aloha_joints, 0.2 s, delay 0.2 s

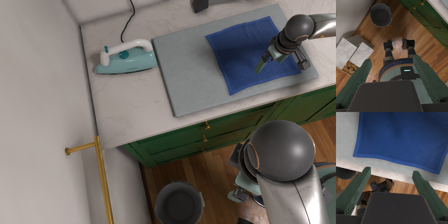R joints 138 73 -125 113 -81 94 -108, 389 -373 1079, 10 -8 -99, -58 -81 1, 80. L joints 160 10 -122 68 -23 107 -131, 341 70 1350, 0 0 -100, 0 -100 0, 80. Torso joints 376. Camera 396 175 1870, 25 -27 -93, -86 -50 -9
[2.795, 0.171, -2.124, 1.195, -0.401, 1.875, -2.287, 1.00, 2.407, 1.272, -2.178, 1.971, -1.414, 1.636, -1.888, 1.00, 0.376]

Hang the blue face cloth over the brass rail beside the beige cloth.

[2.795, 0.170, -2.124, 1.191, -0.401, 1.878, -2.288, 1.00, 2.250, 1.388, -2.169, 1.963, -1.595, 1.548, -1.847, 1.00, 0.375]
